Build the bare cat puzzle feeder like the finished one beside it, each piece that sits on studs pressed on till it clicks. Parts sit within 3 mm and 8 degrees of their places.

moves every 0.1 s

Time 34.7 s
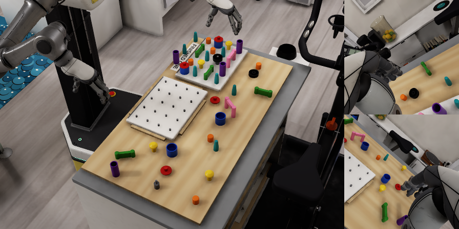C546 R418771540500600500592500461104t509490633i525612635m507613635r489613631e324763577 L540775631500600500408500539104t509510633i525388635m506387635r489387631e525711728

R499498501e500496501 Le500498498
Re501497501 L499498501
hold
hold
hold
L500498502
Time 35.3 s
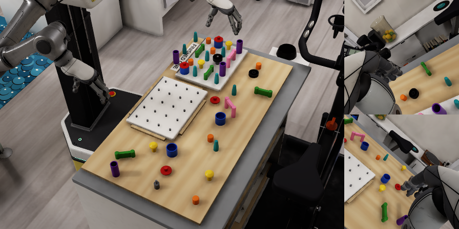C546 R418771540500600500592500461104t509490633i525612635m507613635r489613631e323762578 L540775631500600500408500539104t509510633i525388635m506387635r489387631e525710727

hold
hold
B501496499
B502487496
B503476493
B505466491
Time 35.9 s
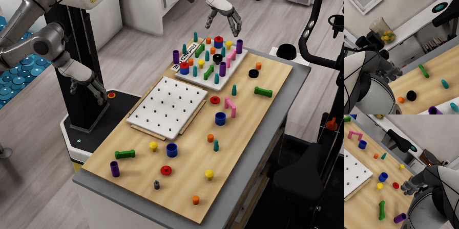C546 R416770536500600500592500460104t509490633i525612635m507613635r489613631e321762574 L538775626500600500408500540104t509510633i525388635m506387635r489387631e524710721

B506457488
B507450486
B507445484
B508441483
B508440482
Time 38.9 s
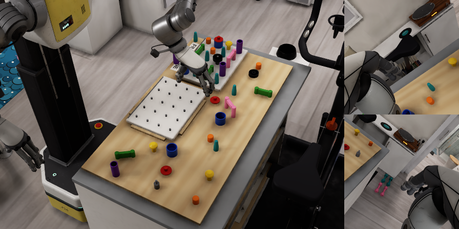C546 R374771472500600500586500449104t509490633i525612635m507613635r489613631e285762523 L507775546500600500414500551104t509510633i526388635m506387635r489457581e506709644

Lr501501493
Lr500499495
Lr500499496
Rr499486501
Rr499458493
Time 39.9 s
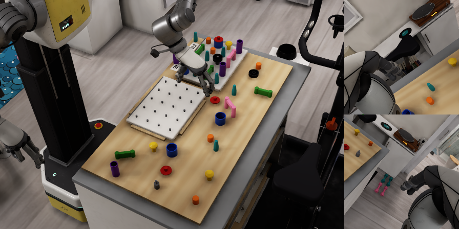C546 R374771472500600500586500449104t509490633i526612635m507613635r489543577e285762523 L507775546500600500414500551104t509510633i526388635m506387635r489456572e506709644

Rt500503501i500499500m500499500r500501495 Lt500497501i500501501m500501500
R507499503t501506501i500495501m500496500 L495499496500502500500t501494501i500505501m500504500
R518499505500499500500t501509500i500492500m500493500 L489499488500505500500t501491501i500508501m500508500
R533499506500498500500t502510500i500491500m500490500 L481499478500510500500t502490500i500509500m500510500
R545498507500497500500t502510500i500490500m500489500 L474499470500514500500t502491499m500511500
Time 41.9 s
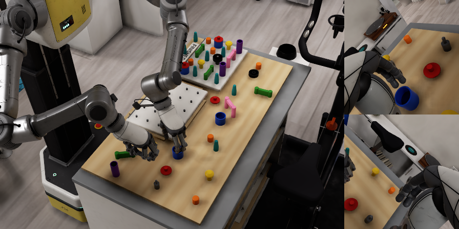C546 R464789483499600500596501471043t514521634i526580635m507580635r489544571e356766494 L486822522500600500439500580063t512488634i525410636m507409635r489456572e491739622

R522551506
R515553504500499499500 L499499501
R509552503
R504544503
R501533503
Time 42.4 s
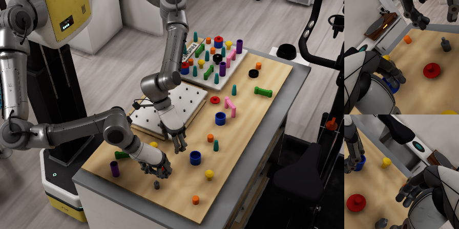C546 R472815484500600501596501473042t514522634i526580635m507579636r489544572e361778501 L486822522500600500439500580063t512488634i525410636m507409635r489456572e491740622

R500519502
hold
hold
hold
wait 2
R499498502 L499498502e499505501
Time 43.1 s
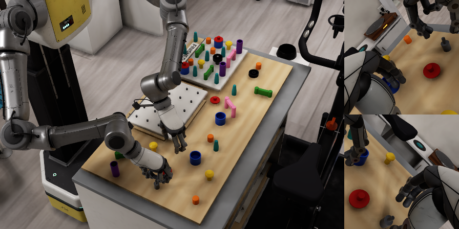C546 R472821484500600500596500473042t514522634i526580635m507579636r489544572e361780503 L486822522500600500439500580063t512488634i525410636m507409635r489456572e491740622

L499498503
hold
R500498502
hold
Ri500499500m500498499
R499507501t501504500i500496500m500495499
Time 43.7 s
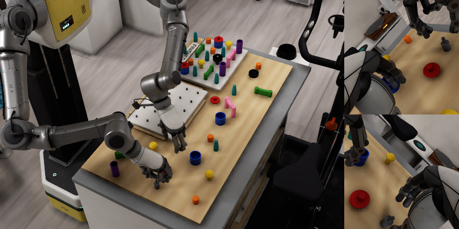C546 R472820484500600500596500473041t514522634i526580635m507579636r489544572e361780503 L486822522500600500439500580063t512488634i525410636m507409635r489456572e491740623

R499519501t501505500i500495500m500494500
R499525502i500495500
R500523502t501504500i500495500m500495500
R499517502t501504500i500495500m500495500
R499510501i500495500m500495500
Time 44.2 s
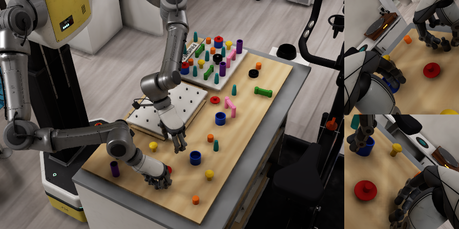C546 R472831484500600501596500473027t515528634i526572635m507571635r489544572e361784506 L486822522500600500439500580063t512488634i525410636m507409635r489456572e491740623

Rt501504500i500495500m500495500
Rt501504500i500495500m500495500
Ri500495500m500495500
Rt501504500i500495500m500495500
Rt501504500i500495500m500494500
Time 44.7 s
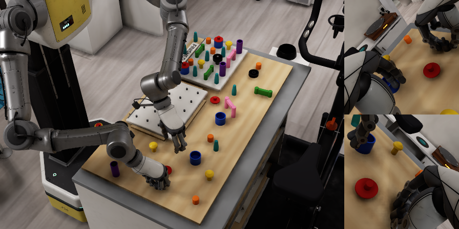C546 R472832484500600500596500473015t516533634i526564636m507564636r489544572e361784506 L486822522500600500439500580063t512488634i525410636m507409635r489456572e491740623

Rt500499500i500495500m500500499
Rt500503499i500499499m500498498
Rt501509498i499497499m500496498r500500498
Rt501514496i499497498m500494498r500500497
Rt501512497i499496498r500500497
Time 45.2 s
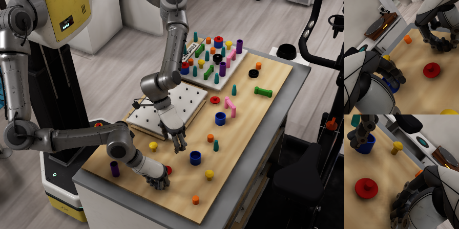C546 R472832484500600500596500473013t516534634i526563636m507562635r489544570e361784506 L486822522500600500439500580063t512488634i525410636m507409635r489456572e491740623

Rt501511497i499495498r500500497 Lt500499500m500501500
Rt501510498r500500497 L502494505t501496500i500504500m500504500
Rt501510498r500500497 L507489511500499500500t501495500m500505500
R500493505t501510498r500500497 L515487521500497500500t501495500i500505500m500505500
R501484509t501510497r500501497 L522488532500496500500t501496500i500505500m500505500
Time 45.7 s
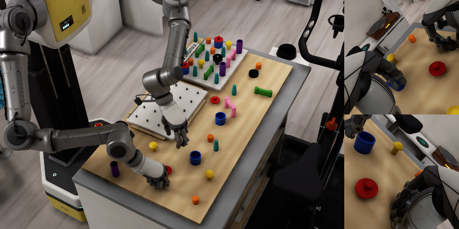C546 R472832485500600501596500473012t516534634i526563635m507562635r489544565e361784506 L489819526500600500438500578054t513484634i525414636m507414635r489456572e495738627

R502479520 L528490539500494500500t501496500i500505500m500505500
R504478534t501510497r500501497 L532492543500493500500i500502500m500502500r500500499
R505482545t501512497m499494498 L533495545500493500500t500501500i500501500
R507486551500499500500t501513496i499493498m499493497r500501498 L533496545501492501500t500501500i500501500m500501500
R507490554t501514496i498493498m500492497 L532497544501492501500t500499500m500501500
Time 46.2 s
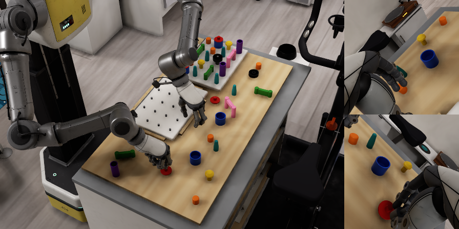C546 R474823500500600500596500473012t516534634i526563635m506562636r489545562e363787509 L505815545500600499430501571048t513481634i525418636m507417635r489456571e506733646

R507493556t501514496r500502499 L532497543500492500500
R507495556t501514496 L533497544500492500500t500499500e509499536
R507497556t501514496 L533498545501491500500r500500501
R507498555t501514496 L533498545501491500500
R506499555500499501500t501514496 L532498544500491500500
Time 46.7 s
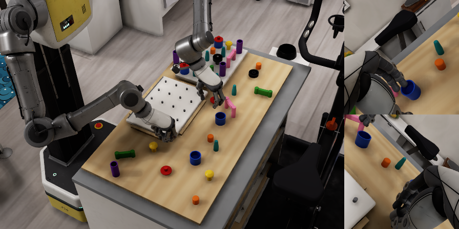C546 R480820531500600500596500473012t516534634i525563636m507562636r489547560e372795519 L525814569500600500419500558046t514480634i525419636m507418635r489456572e511730666

R506499555t501514496 L532499544500491500500
R507499555500499500500t501514496 L532499543500491500500
R507499555t501514496e524509526 L533499543500491500500
R506500554t501514496e524507526 L533500543501491500500
R506500552t501514496 L532500543501491500500
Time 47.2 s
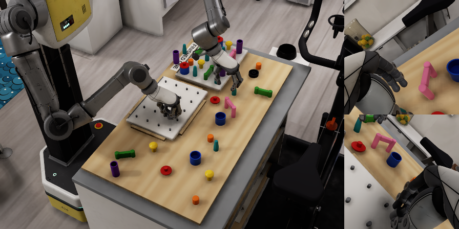C546 R485820560500600500597500475012t516534634i525563636m507562636r489547560e384801533 L544814592500600500410500544046t514480634i525419636m507418635r489456572e513728683

R506499550t501514496 L532500543500491500500
R505499541t501514496 L532501543500491499500
R503499530t501514496 L532501543500492499500
R501499517t501514496 L531501542500492500500
Rt501514496 L532502542500492500500
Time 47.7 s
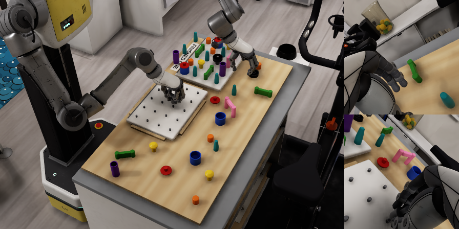C546 R488820579500600500597500475012t516534634i525563636m507562636r489547560e393803544 L562815614500600500404500530046t514480634i525419636m507418635r489456572e511726696

Rt501514496 L531504542501492500500
Rt501514496 L531505542501492499500
Rt501514496 L530508540500493499500
Rt501514496 L527511537500494499500
Rt501514496 L521513529500496499500
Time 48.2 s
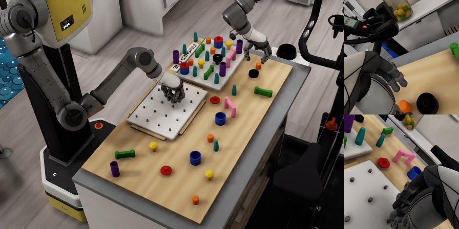C546 R488820579500600500597500475012t516534634i525563636m507562636r489547560e393803544 L580820635500600500401500517046t514480634i525419636m507418635r489456572e510729703

Rt501514496 L513514518500497499500
Rt501514496 L505510508
Rt501514496
Rt501514496
Rt501514496 L498498499500500500500
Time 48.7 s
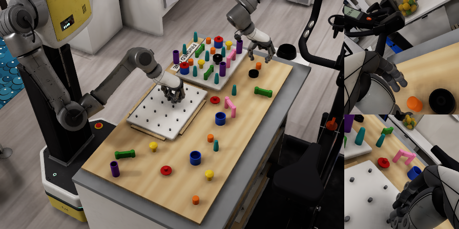C546 R488820579500600500597500475012t516534634i525563636m507562636r489547560e393803544 L584825640500600500401500514046t514480634i525419636m507418635r489456572e509732704

Rt501514496
Rt501514496
Rt501514496
Rt501514496
Rt501514496i499493498 L498498499
R498500499t501514496 L498497498
Rt501514496
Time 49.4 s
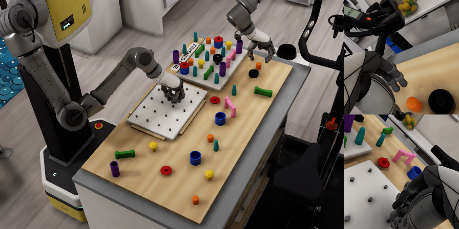C546 R488820579500600500597500475012t516534634i526562636m507562636r489547560e392803544 L583824640500600500401500514046t514480634i525419636m507418635r489456572e509732703

Rt500510497i499495498m499494497 L498498498
R498499499t500510497
Rt500510497
Rt500511497i499496499m500495498 L498500500t500499500i500502500m500501500
R498504499t500511497 L498506500t501496500i500506500m500505500
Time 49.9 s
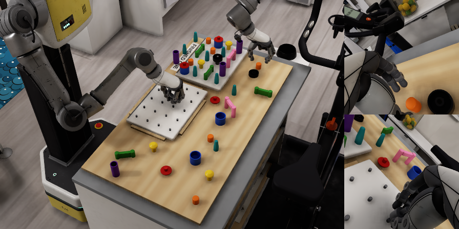C546 R488820579500600500597500475012t516534634i526563636m507562636r489547560e392803544 L583825639500600500401500514045t514480634i525420636m507419635r489456572e509732703

R498508499t500511497 L498513500
R498509499t500510497 L498516500t501496500i500506500m500505500
R499508499t500510497i499495498 L498515500t501497500i500506500m500505500
R499507499t500510497 L498510500t501497500i500506500m500505500
R499505499t500510497 L498505500t501497500i500506500m500505500
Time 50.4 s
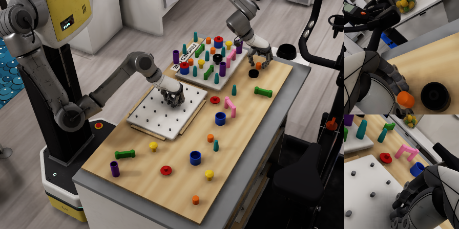C546 R488825578500600500597500475012t516534634i526562635m507562636r489547560e390805544 L583832639500600500401500514031t514475634i525429636m507427635r489456572e509736701

R498504500t500511498 Lt501497501i500506500m500505500
R498505500t500511498 Lt501497501i500506500m500505500
Rt500511498 Lt501496500i500506500m500505500
R499501499t500511497 Lt501494500i500507500m500505500
Rt500510497 Lt500498500i500502500m500505500
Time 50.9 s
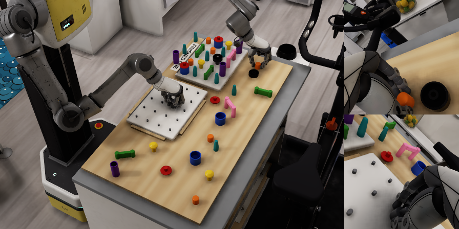C546 R488827578500600500597500475012t516534635i526562635m507562636r489547560e389805545 L583832639500600500401500514019t515471635i526437637m507435635r489456572e509737701

Rt500510497 Li500501499m500505500
Rt500510497 Lt501496499i499503499m500501500
Rt500511497 Lt501489498i499508498m500502499r500500499
Rt500513496m499494497 Lt502485497i499510498m500503498r500500497
Rt501514495i499494498m499493497 Lt502485496m500504497
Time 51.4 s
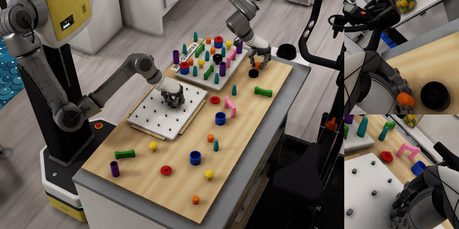C546 R488827578500600500597500475012t516534634i526562635m506562635r489547560e389805545 L583832640500600500401500514016t515470635i527438637m507437636r489456570e509737701

Rt501518494i498492497m499491496 Lt501486496m500505497r500500497
R498501499t502529489i497486495m499486494r500499501 Lt501486497i497509497r500500497
R498503499t503534485i496483493m499484491 Lt501486497r500500497
R498506499t504537483i496481492m500482491 Lt501486496r500500497
R498509498t504537483m501483491r500500499 Lt502485496r500500497
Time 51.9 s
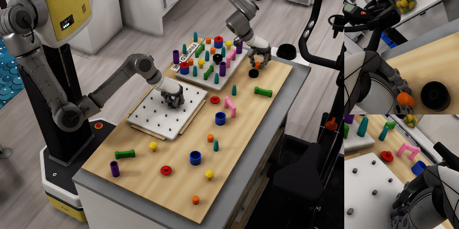C546 R488827578500600500597500475010t516536634i526562635m508562635r489546561e389805545 L583832640500600500401500514016t515470635i526438637m507437635r489456565e509737701

R498512498t503536483 Lt502485496i498510496r500499497
R497514500t505537482m496482490e497501497 Lt502485496r500499497
R497514500t505538482e497501497 Lt502485496
Rt505537483 Lt502484496m499506498r500499498
R497514499t505537483 Lt502484496
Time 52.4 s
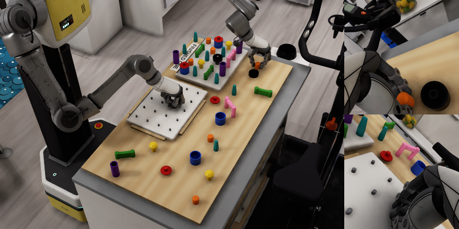C546 R488828578502600500597498475010t516535634i526562635m510561634r489546560e389805544 L583832640500600500401500514016t515469635i527438636m507437635r489455561e509737700

Rt505537482 Lt502484496r500499499
R497513499t503531487i496485494m496485493 L500498499t502483495r499499499
R498507500t501512497i499494498m498494498 L499490499t502483495i497510496
R498500501t500499500i501500500m501500500 L496480498500501500500t502483495i497511496
R499498500i500501500m502501500 L488469496500503500500t502483495m500506497
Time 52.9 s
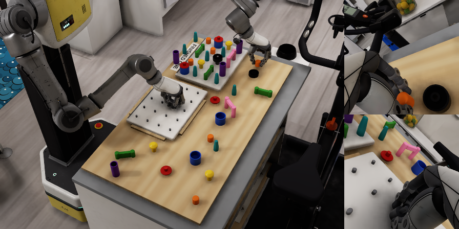C546 R488828578500600500597500475013t516533634i527563635m509562635r489546560e389805544 L582828639500600500401500515016t515469635i527438636m506437635r488454560e509735702

R498498500m501501500 L479462495500505500500t502483495
R498492500t500500499i499501500m501502500 L467462493500508500500t502483495
R499486497500499500500t500499500i500502500m501504500 L457467490500510500500t502483495
R504485486500497500500t499495500i500507499m500509500r500499503 L451475488500513501500t502483495
R508488473500495500500t499492500i500512499m498512500r500499506 L448482486500515501500t502483495
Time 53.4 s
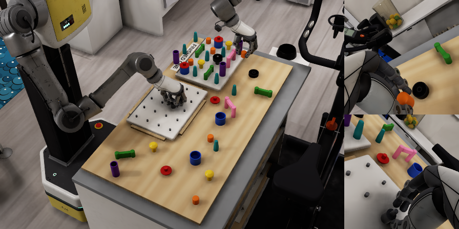C546 R489823574500600500597500478023t515530634i527568635m510569635r489545562e391803542 L563811635501600500405501532016t515469634i527438636m506437635r488454560e507722714

R512493461500492500500t498491500i499512500m498512500r500499507 L447488486500516501500t502483495
R515497452500490499500t498490500i499511500m498510500r500499506 L446491485499517501500t502483495
R516499448500489499500t498490500i499510500m499510500r500499505e498477462 L446494486499518502500t502483495
R515499448500488499500t498490500i500510500m499510500 L445496486500518502500t502483495
R516498448500487499500t499491500i500509500m499509500r500499502 L445499486500519501500t502483495
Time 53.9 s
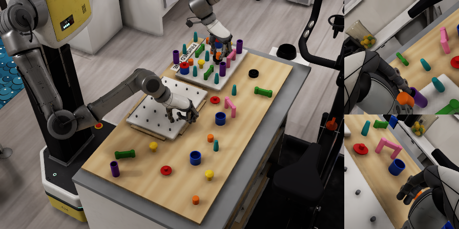C546 R496822549500600499600500497056t513514634i526586635m507586635r489544570e389793525 L535808629500600499420501560016t515469634i527438636m506437635r488454560e504717721

R516499447500487500500t499495500 L445500486499519501500t502483495
R516499447501488500500 L445501486499518501500t502483495
R516499448501488499500 L445502486500518501500t502483495e503501494
R515499450500489499500 L445504486500518501500t502483495
R514498453500490499500 L446504486500517501500t501483495
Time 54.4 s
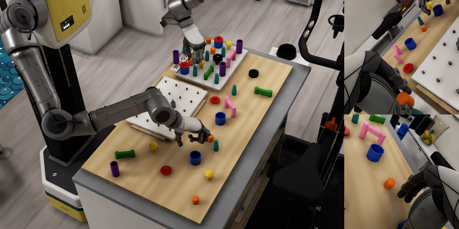C546 R505822521500600500598500519063t512511634i526590635m507590635r489543571e392779511 L507809622499600498443501582016t515469634i527438636m506437635r488454560e504718721

R511498462500493499500 L446507486499516501500t501483495
R507499474500496499500 L447510487499515501500t501483495
R503499486499498500500 L451514488500514501500t501483495
L458517490500511501500t501483496
L470520493500507501500t501483496
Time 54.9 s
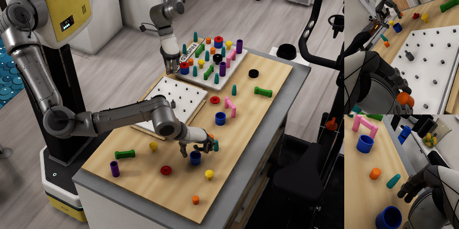C546 R507822512500600500597500525063t512511634i526590635m507590635r489543571e396773508 L483816617498600498465501593016t515469635i527438636m506437635r488454560e506727715

L483519496500504500500t501483496
L493512499t501483495
Lt501483495
Lt501483495
Lt501483495
Lt501483495
Lt501483495
Lt501483495
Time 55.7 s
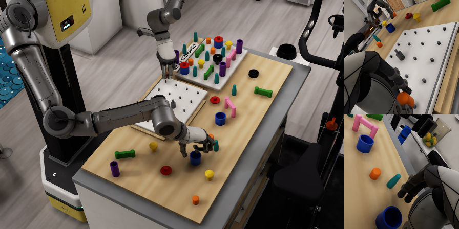C546 R507822512500600500597500525063t512511634i526590635m507590635r489543571e396773508 L480820616498600498467501594016t515469635i527438636m506437635r488454560e507732713

L500500501t501483495
R499499501 Lt501483495
Lt501483495
Lt501483495
Lt501483495
R499503500t501505500i500496500m500497500 L499502500t501483495
R499510500t501507500i500494500m500496500 L498507499t501483495
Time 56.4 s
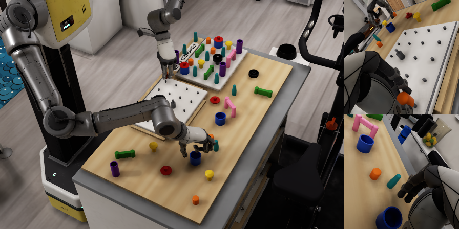C546 R507823512500600500597500525062t512512634i526590635m507590635r489543571e396773508 L480821617498600498467501594016t515469634i527438636m506437635r488454560e506733713

R499516501m500496500 L498509499t501483496
R499516501t501504500i500495500m500496500 L499509499t501483496
R499513501t501503500i500495500m500496500 L499508500t501483495
R499507500t501503500m500496500 L498506500t501483495m500505498
R499503500t501504500i500496500m500496500 L498505500t501483495
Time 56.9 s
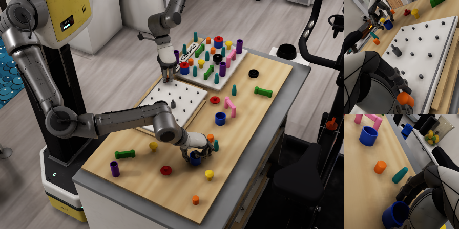C546 R507830512500600500597500525047t513519634i526581635m507583635r489543571e396776510 L480826616498600498467501594016t515469635i527438636m506437635r488454560e506736712

Ri500496500m500496500 L499505500t501483495
Rt501503500i500496500m500496500 L499504500t501483495i497512496
Rt501503500i500496500m500496500 Lt501483496
Rt501503500i500496500m500496500 Lt501483496
Rt500499500i500501500m500496500 Lt501483496
Rm500496500 Lt501483495
